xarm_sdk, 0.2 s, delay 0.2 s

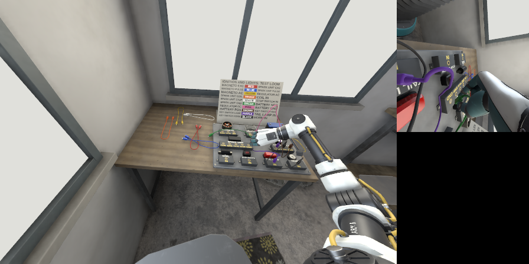R 501 -436 76, 62 11 -78, -12 99 4, 0, tips 12 35 124, 18 55 125, 6 45 62, -10 42 56, -22 41 51. Base. Camera 97 -12 594, 72 -20 -67, -25 -97 2
arm.set_servo_cartesian([500.9, -436.0, 75.8, 177.2, 38.8, -174.9])
arm.set_gripper_position(0)
arm.move_thumb(11.6, 35.2, 124.3)
arm.move_index(18.1, 55.2, 125.3)
arm.move_middle(6.1, 45.0, 62.4)
arm.move_ring(-9.8, 41.7, 56.5)
arm.move_little(-21.6, 41.3, 51.1)
base.move(0.0, 0.0, 0.0)

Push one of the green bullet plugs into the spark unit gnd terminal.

arm.set_servo_cartesian([510.7, -434.8, 82.3, 178.1, 21.0, -209.5])
arm.move_thumb(18.1, 61.0, 114.4)
arm.move_index(20.1, 32.3, 114.2)
arm.move_middle(6.1, 45.0, 62.2)
arm.move_ring(-9.8, 42.7, 55.8)
arm.move_little(-21.0, 40.5, 51.7)
